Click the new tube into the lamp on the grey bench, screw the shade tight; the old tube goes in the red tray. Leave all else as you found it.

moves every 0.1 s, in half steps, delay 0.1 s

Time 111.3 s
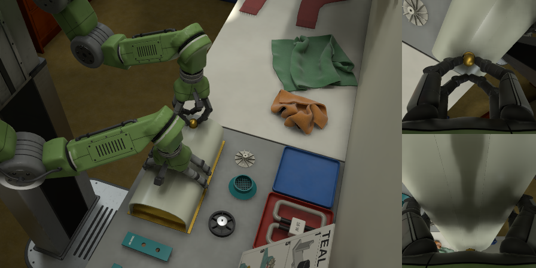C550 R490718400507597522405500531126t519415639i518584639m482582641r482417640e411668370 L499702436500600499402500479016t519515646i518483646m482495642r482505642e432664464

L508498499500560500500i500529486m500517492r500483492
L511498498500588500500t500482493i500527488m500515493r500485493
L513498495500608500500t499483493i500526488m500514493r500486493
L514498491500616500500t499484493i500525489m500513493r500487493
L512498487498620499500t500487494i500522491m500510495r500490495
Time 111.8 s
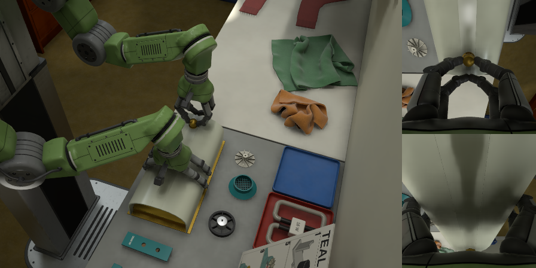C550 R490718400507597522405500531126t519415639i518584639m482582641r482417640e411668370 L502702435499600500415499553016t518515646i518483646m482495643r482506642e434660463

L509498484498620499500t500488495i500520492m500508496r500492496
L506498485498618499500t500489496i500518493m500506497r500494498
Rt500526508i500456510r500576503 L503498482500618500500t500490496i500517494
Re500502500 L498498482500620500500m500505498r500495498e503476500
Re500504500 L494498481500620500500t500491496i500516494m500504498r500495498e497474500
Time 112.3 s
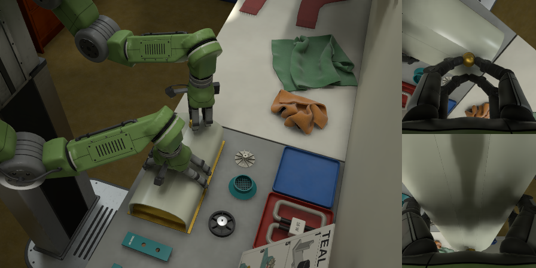C550 R490718400507597522405500531126t519415639i518584639m482582641r482417640e411668370 L505702431499600501504500600016t518515646i518483647m482494643r482506643e437656462

L490498483498620499500i500515494r500496498
L486500485498620499500t500492497i500514495m500503499r500497499
L483500486500620500500t500491497
L481498489500620500500
L480498493500618500500
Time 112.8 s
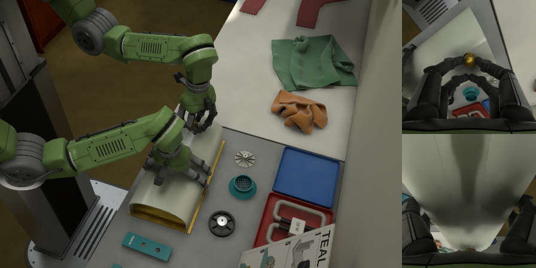C550 R490718400507597522405500531126t519415639i518584639m482582641r482417640e411668370 L502702427500600501589500546017t518516647i518484647m482494643r482507643e435651463

L480500498500618500500i500512496m500503499r500497499
L477500501500618500500t500492497i500511496m500502499r500498499
L478500506500620500500i500510496m500501499r500499499e482494512
L480500510500620500500e482502512
L483500513500618500500t500492497r500499500e483506510
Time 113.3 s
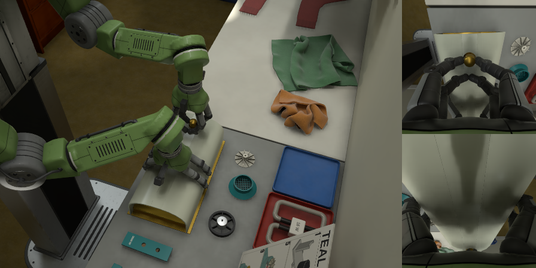C550 R490718400507597523405500531126t519415639i518584639m482582641r482417640e411669370 L497702428500600500584500446017t519517647i518484646m482493643r482507643e431648466

Re500494500 L485500514500618500500t500490496i500511496m500503499r500497499e484508508
L488498516500620500500t500489495i499512495m500505498r500496498e487510505
L492500519500620500500t500489496i499513495r500495498e489506505
L496500519500618500500e492506501
L500498517500614500500t500488496i499514495m500506498r500494498e494502501
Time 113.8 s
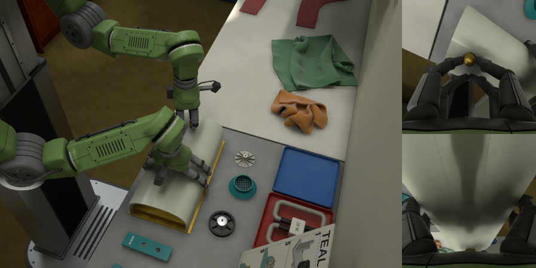C550 R490718400507597523405500531126t519415639i518584639m482582641r482417640e411669370 L495702432501600499495500400016t519517646i518484646m482494643r482506643e427650467

L502498514500592500500e497496500
L501498508500562500500t499489496m500505498r500495498e498494499
L499500504500532500500t499491496i500513495m500503498r500497498
Lt500492497i500510496m500501499r500499499
Lt500494498i500509497m500499500r500501500
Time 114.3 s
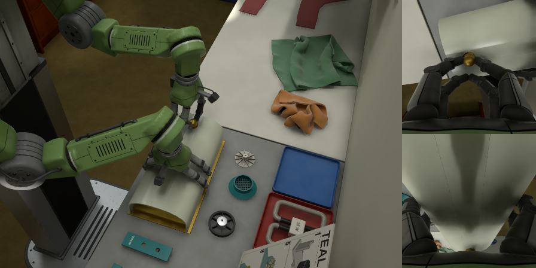C550 R490718400507597523405500531126t519415639i518584639m482582641r482417640e411668370 L496702434500600499448499414017t519516646i518484647m482493643r482507643e427650467

Lt500493497i500510496m500501500
Lt500494498i500508497r500499500
L497498500500496500500t500498499i500503499m500501500r500499500
L497498500500490500500t500501500i500499500m500499500r500500499
L497500498500478500500t500501500i500499500r500501500
L496500495501462498500t500502500i500498500m500498500r500502500
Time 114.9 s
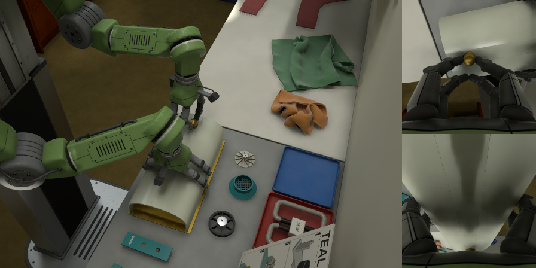C550 R490718400507597523405500531126t519415639i518584639m482582641r482417640e411668370 L496702434500600499455499411020t519518647i518482647m482492644r482508643e427650467

L495498489501428498500t500502500i500498500m500497500r500503500
L497498483500396500500t500505500i500496500m500492501r500508501
L500500480500380500500i500497500m500490502r500510502
L504500481500378500500t499501500m500491502r500509503
L506498485500378500500m500494502r500506502
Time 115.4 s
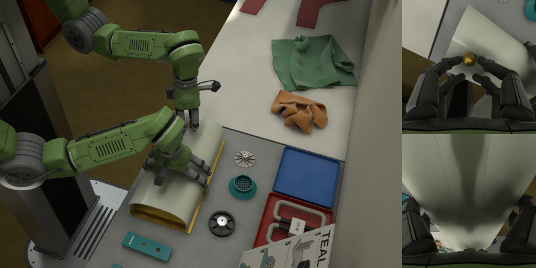C550 R490718400507597522405500531126t519415639i518584639m482582641r482417640e411668370 L496702430501600500538500408029t519523647i518478647m482483645r482518645e429655466

L509498484500378500500m500496501r500504501
L512500487500378500500
L514500491500378500500
L516498494500376500500
L517498500500378500500m500499500
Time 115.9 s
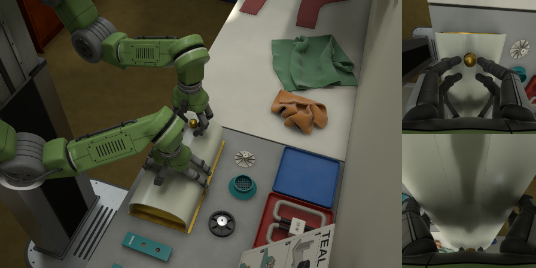C550 R490718400507597522405500531126t519415639i518584639m482582641r482417640e411668370 L499702427500600501600500490028t518522647i518478647m482479646r482521646e435660463

L518500503500378500500
L515500506500378500500e512506494
L513498509500376500500e508498496
L512498514500376500500e504496498
L508500516500378500500e500500500
